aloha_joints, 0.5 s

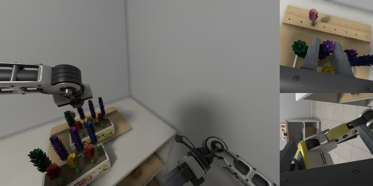R joints 7 43 -22 119 -75 82 -4, 270 -90 51, -30 85 -43, 50 -24 -83, 110. L joints 123 48 -115 117 -114 90 102, 497 268 231, 57 40 -72, 58 -82 0, 23. Torso joints 353. Base. Camera 132 -2 457, 90 -2 -44, -3 -100 0
[2.153, 0.835, -2.001, 2.046, -1.982, 1.565, 1.777, 0.21, 0.123, 0.758, -0.380, 2.080, -1.301, 1.423, -0.064, 1.00, 0.353, 0.000, 0.000, 0.000]

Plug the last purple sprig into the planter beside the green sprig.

[2.126, 0.835, -2.012, 2.056, -2.011, 1.554, 1.800, 0.00, 0.123, 0.758, -0.380, 2.080, -1.301, 1.423, -0.064, 1.00, 0.353, 0.000, 0.000, 0.000]
